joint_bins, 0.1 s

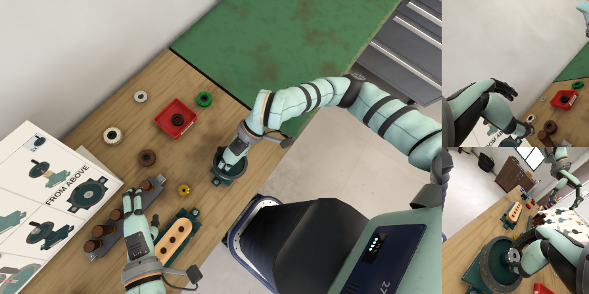R joints 58 39 -42 111 101 -89 14, 433 -26 114, -1 0 -100, 15 99 0, 16, tips 1 25 102, 18 53 105, 6 55 105. L joints 51 87 -46 131 37 -33 83, 504 189 221, 42 -39 -82, -78 30 -55, 60, tips 12 -3 104, 18 -75 105, 3 -75 105. Torso joints 235. Base. Camera 399 123 710, 13 -26 -96, -77 -64 6

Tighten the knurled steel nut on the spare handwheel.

128 128 128 128 128 128 128 2 129 128 127 128 128 127 128 128 128 128 128 128 128 128 128 128 192 128 128 128 128 128 128 128 128 128 128 128 128 128
